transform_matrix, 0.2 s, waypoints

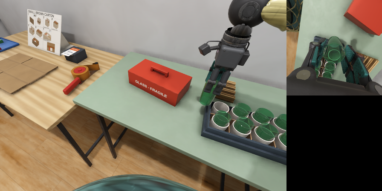R 551 -121 189, 0 1 -100, 99 -13 0, 49. Base. Camera 129 21 497, 69 19 -70, 26 -96 0
matrix: 0.134 0.991 -0.001 0.551 0.991 -0.134 0.008 -0.121 0.008 -0.002 -1.000 0.189; gripper: 0.049
base: 0.000 0.000 0.000

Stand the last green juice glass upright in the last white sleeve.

matrix: 0.134 0.991 0.001 0.563 0.991 -0.134 0.001 -0.186 0.001 0.001 -1.000 0.197; gripper: 0.047
